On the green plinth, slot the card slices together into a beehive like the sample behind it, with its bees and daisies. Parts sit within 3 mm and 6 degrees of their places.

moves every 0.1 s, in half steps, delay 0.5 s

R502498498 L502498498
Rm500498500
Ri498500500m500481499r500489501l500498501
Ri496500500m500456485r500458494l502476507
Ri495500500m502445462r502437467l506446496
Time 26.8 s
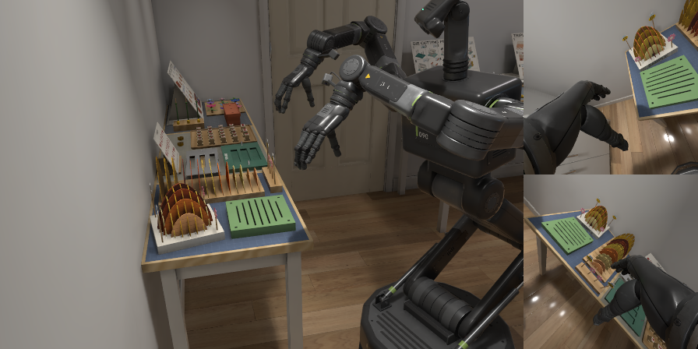C524 R522596603500600500411500454096t515488623i521606624m504606625r487607622l472604602e596548672 L528602500500600500589500546096t515512623i521394624m504394625r487393622l472396602e595571448

Rm502459456r503449447l507439468
Ri498500500m502482469r502477457l505461455
Rl501489465
Rm500499494r500500496l500500486
Ri500499500m500500495r500501495l500501494
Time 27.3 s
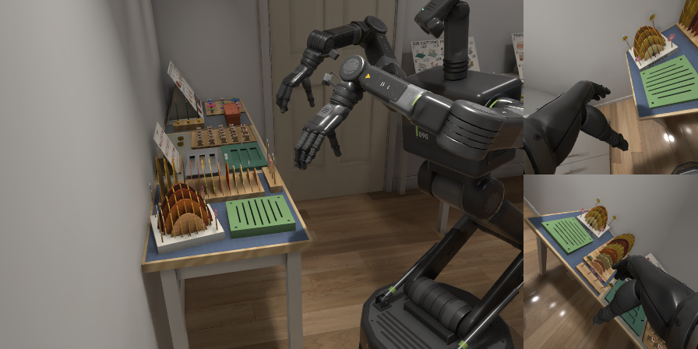C524 R522596603500600500411500454086t515488623i518605624m504572617r487577620l473589608e596548672 L528602500500600500589500546096t515512623i521394624m504394625r487393622l472396602e595571448

R502502498t500506501i500494501l501501496 L514498490
R502510498t500511501i500489501 L531498473
R502510498t500512501i500485501r500500499 L553498452
Rt500513500i500486500 L572498437
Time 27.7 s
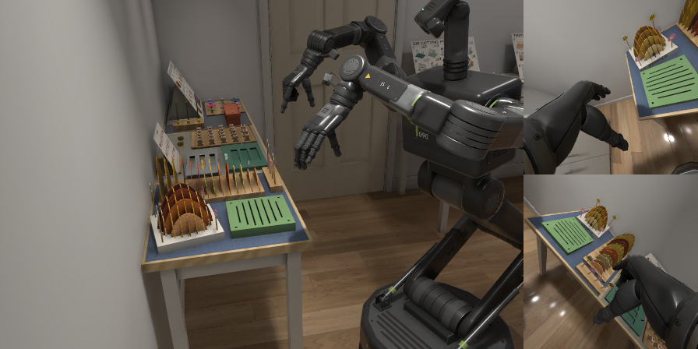C524 R522596603500600500411500454072t515488623i516605624m506543579r490540571l478538564e596548672 L528602500500600500589500546096t515512623i521394624m504394625r487393622l472396602e595571448

Rt500513500i500487500 L583498429
Rt500513500i500487500 L586498426e590508437
Rt500513500i500488500 L586498424
Rt500511500i500488500 L586498426
